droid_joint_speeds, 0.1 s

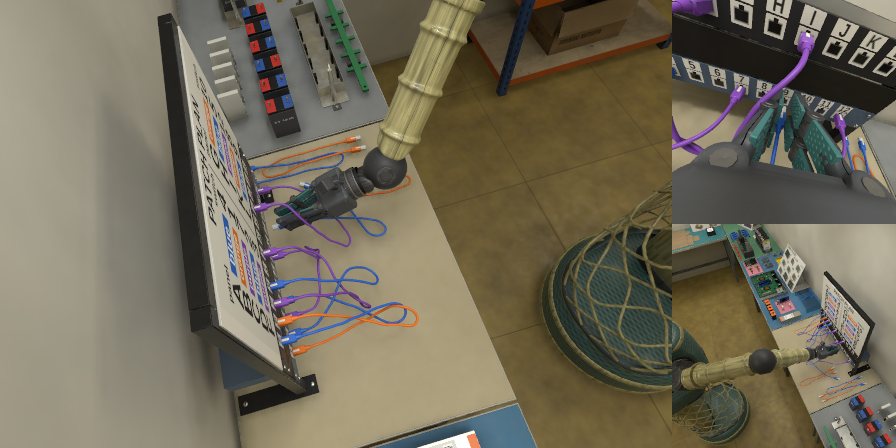R joints 125 34 13 97 2 41 147, 966 -447 950, 92 -18 -35, -19 -98 0, 13. Torso joints 620. Base. Camera 981 39 1757, -11 -46 -88, -89 43 -12

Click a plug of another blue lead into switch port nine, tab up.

[-0.01, -0.02, 0.01, -0.04, 0.02, -0.02, -0.01, 1.00, 0.000, 0.000, 0.000, 0.00]
